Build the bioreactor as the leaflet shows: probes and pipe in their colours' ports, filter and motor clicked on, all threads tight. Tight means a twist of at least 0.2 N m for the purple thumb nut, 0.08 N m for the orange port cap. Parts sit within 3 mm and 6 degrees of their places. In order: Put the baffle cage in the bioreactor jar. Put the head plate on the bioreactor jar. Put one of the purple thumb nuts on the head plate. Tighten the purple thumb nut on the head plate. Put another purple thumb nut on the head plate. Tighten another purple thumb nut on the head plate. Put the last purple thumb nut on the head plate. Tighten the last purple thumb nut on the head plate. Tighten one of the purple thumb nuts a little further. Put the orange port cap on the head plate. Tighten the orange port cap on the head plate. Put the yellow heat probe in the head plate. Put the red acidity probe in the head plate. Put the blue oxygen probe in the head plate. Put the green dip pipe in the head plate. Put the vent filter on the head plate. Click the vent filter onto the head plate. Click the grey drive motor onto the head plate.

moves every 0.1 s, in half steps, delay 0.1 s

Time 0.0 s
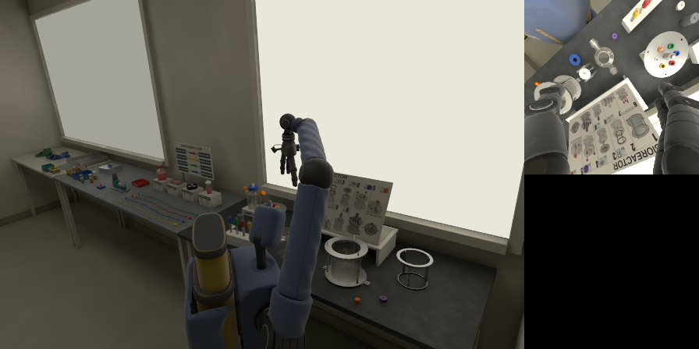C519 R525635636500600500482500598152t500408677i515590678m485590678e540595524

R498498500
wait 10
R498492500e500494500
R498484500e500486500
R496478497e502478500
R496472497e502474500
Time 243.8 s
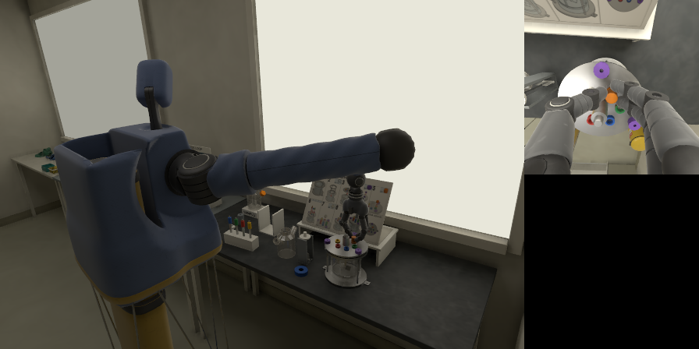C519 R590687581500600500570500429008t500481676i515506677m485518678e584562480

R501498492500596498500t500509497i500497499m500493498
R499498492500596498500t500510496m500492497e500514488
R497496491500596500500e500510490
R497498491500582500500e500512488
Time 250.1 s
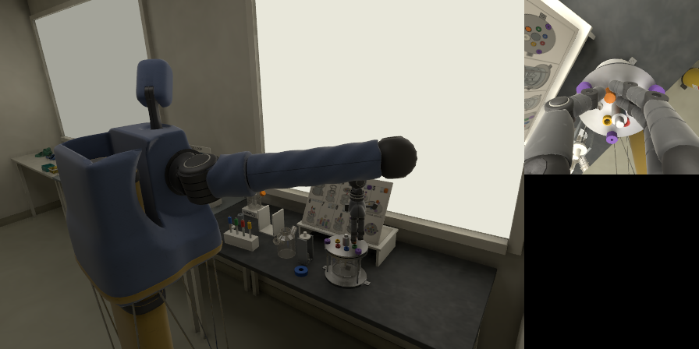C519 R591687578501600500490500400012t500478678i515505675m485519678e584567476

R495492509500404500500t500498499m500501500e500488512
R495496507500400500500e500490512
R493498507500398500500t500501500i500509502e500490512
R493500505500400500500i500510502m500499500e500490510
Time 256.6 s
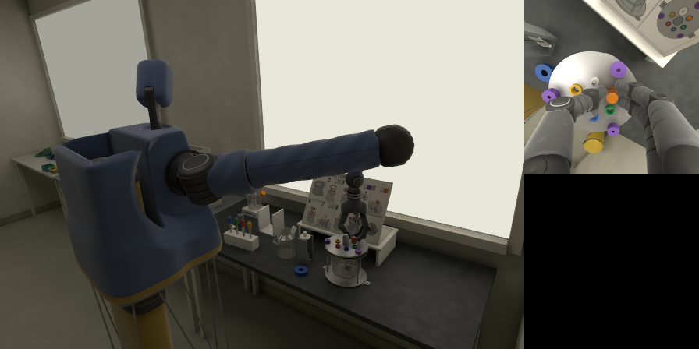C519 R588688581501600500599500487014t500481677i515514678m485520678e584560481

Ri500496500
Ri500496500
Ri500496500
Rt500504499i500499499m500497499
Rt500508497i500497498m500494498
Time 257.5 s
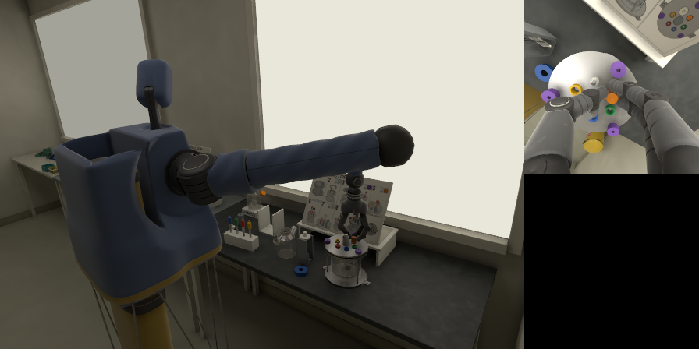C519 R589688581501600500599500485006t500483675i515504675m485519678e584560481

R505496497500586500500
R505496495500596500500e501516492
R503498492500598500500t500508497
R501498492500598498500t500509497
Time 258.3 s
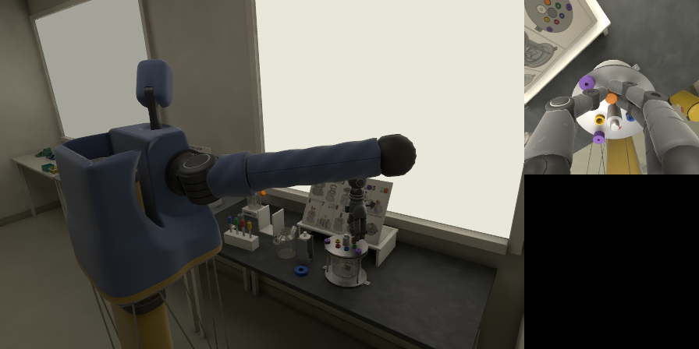C519 R591688579500600501505501400006t500482676i515503675m485518678e584566477

R495498493498546500500
hold
hold
R496496499500500500500
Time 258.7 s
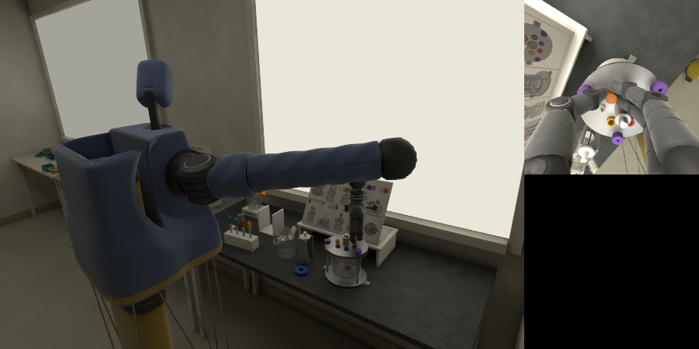C519 R591688579500600500476500403006t500482676i515503675m485518678e584568476

hold
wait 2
Rm500494498
Rt500504498m500497499
R496496497500496500500t500499500m500501500
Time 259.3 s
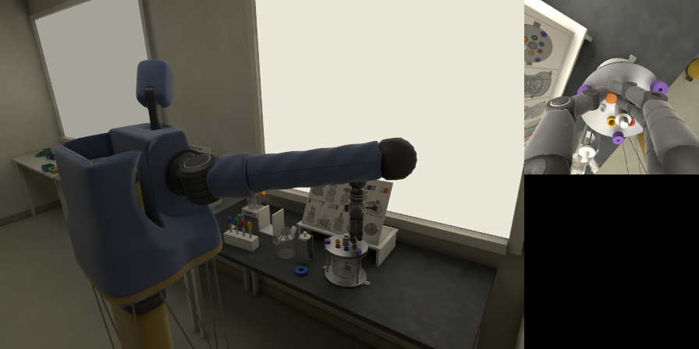C519 R591688579500600501475501403006t500482676i515503675m485518678e584568476

R496494497500486500500t500498500i500502500m500502500
R496492499500472500500t500498500i500504500m500503500
R495490503500444500500t500498500i500505500m500504500
R495490507500418500500m500501500e500486512
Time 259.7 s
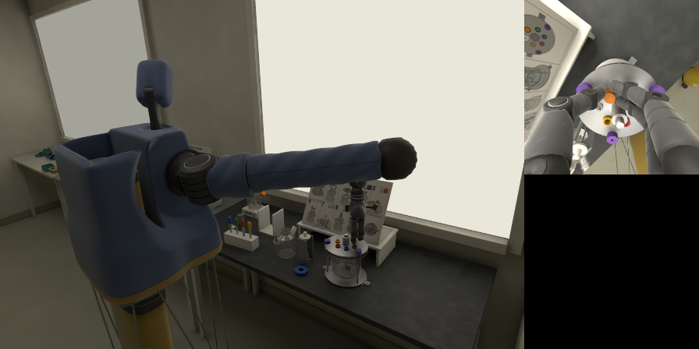C519 R591687578500600501490501401012t500478677i515506675m485520678e584568475

R495492509500404498500t500499499m500499500
R493494509500400498500
R493496507500400500500t500501500i500509502
R493498505500400500500i500510502e500488514
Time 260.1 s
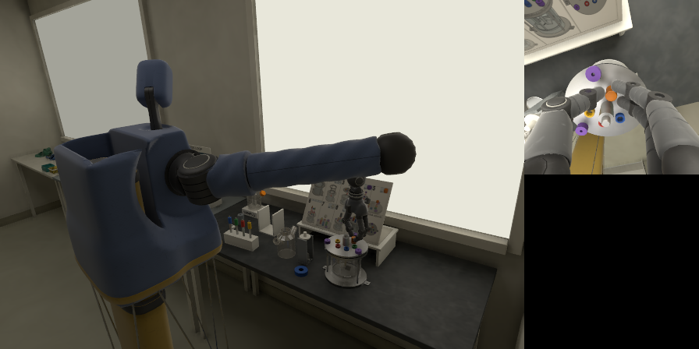C519 R590686580501600501557500418015t500477676i515509675m485520678e584565477

R491502505500400500500i500510502
R489504504500400500500
R490504502498422500500i500503501m500501500
R494500501500462500500e499492504
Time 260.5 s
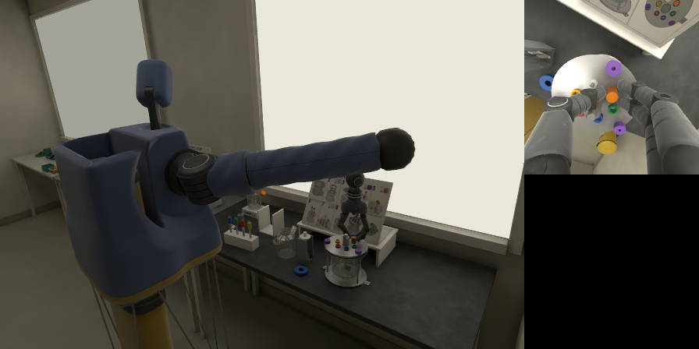C519 R589687581501600500597500478018t500479677i515519677m485520678e584562480

hold
hold
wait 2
Rt500504500i500496500m500496500
Rt500505500
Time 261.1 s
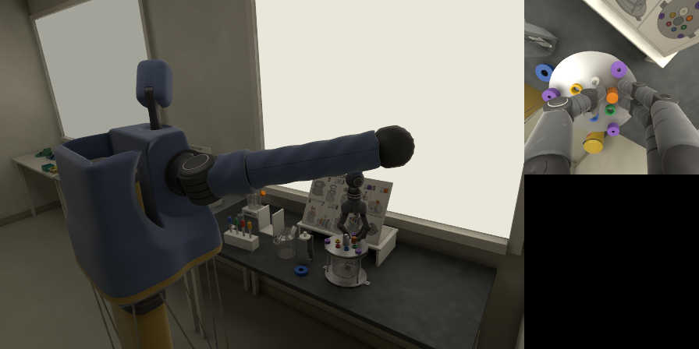C519 R588688581500600501599500487019t500479677i515520678m485521678e584561480

Rt500505500i500495500m500496500
Rt500501500i500495500m500501500
Ri500495500
Ri500495500
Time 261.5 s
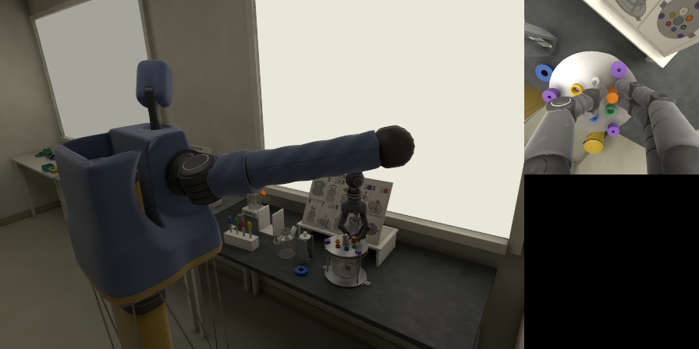C519 R588688581500600501599500487013t500482677i515515678m485520678e584561480

Ri500495500
Ri500495500
Rt500503499i500500499m500498499
Rt500506498i500499499m500496499
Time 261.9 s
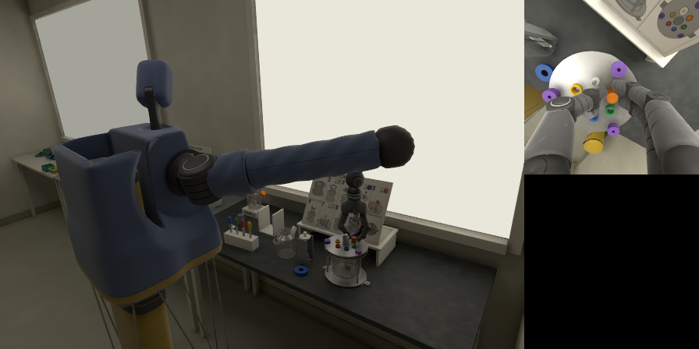C519 R588688581500600501599500487011t500482677i515509678m485521678e584561480

R498496500500506500500t500505498
R500496498500540500500m500496499
R502498498500576500500i500499500
R505498497500594500500t500506498i500498499m500496498
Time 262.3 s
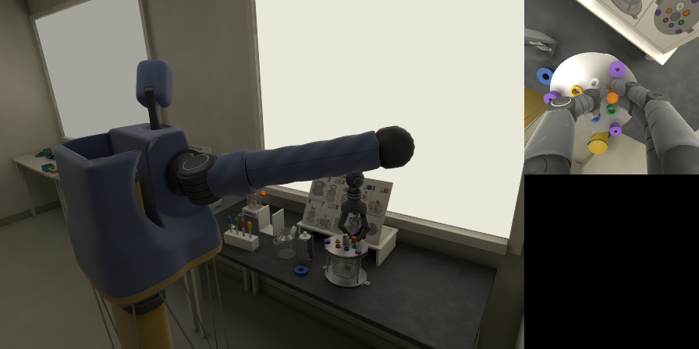C519 R589688581500600501597500475009t500483676i515509677m485520678e584561480

R505496497500598498500t500507498m500495499e501516494
R503496494498596498500t500508497i500497499m500495498
R501496492500598500500t500509497i500497499m500494499
R501498492500598500500t500510496i500497499m500494498e500514486
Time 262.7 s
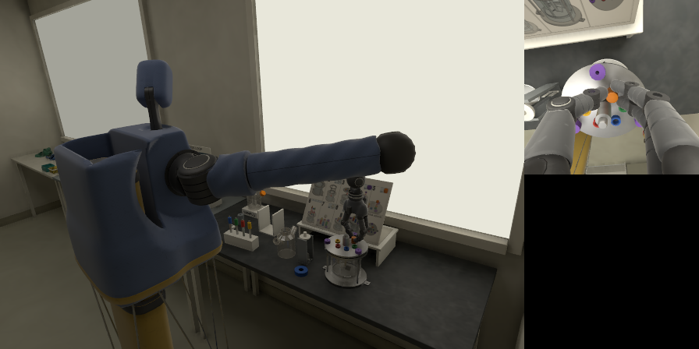C519 R590688580501600500556500417008t500483677i515507676m485519678e584565479

R500498490500598500500e500512488
R498498490498594500500e501514492
R497498491498564500500
R497496493500524498500
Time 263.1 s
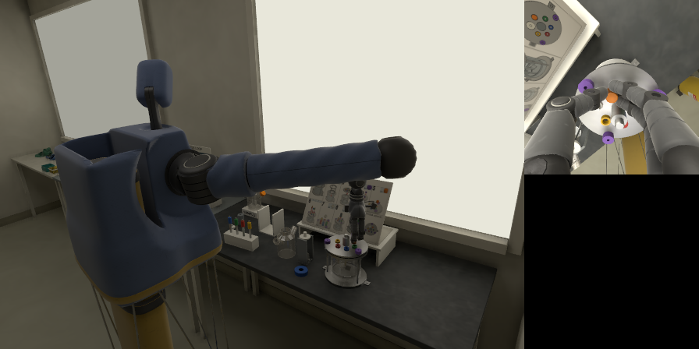C519 R590688579500600501487501401006t500483677i515504676m485518678e584567476

R495498495500504498500
hold
R498496500500500500500
hold
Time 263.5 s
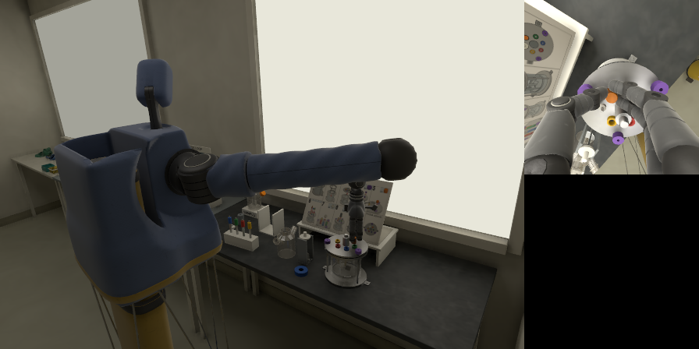C519 R590688579501600501476501403006t500483677i515504675m485518678e584568475

Rt500511496m500494498
Ri500499500
Rt500510496
R496496497t500505498m500497499
R495496495498496500500t500499500i500501500m500501500
R495496495498490500500t500498500i500503500m500502500
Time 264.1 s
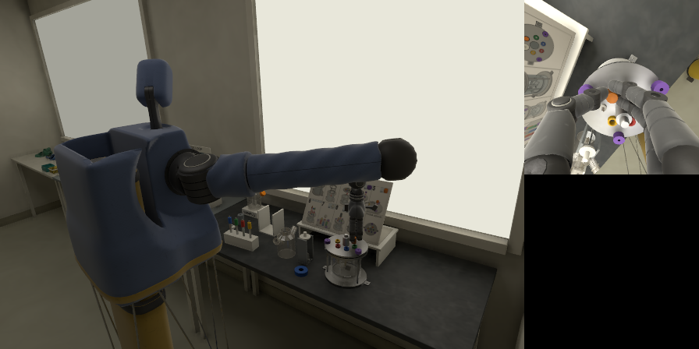C519 R591688579501600501475501403005t500483677i515503675m485519678e584568475

R496492497500480500500t500498500i500504500m500503500
R496490501500456500500t500498499i500505500m500505500
R495490505498428500500t500498499m500502500
R495492509498410500500m500499500e502488516
